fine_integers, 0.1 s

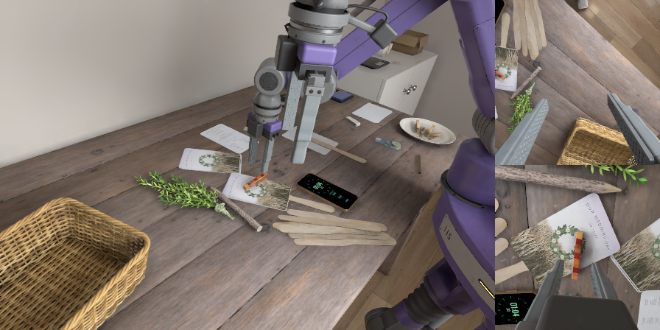R 470 -307 70, 0 -1 -100, 66 -75 0, 36. L 478 14 338, 0 0 -100, 0 100 0, 80. Camera 590 439 576, -10 -82 -56, -99 5 10
47013,-30653,7048,29360,11027,-9,3596,47758,1433,33777,-6,31391,3,8000

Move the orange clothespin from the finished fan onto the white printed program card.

47013,-30652,6548,29380,10995,-11,3596,47744,1453,33786,-5,31393,1,8000
